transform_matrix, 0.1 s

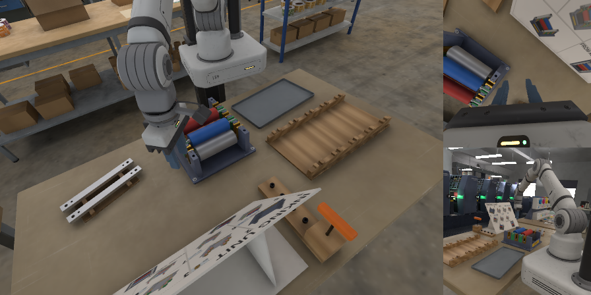R 626 -283 165, -1 0 -100, 81 -59 -1, 36. Base. Camera 993 -272 552, -66 17 -73, 35 93 -9
matrix: 0.586 0.810 -0.008 0.626 0.810 -0.586 0.002 -0.283 -0.003 -0.007 -1.000 0.165; gripper: 0.036
base: 0.000 0.000 0.000

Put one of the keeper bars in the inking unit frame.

matrix: 0.706 0.708 -0.008 0.618 0.708 -0.706 0.003 -0.304 -0.003 -0.007 -1.000 0.165
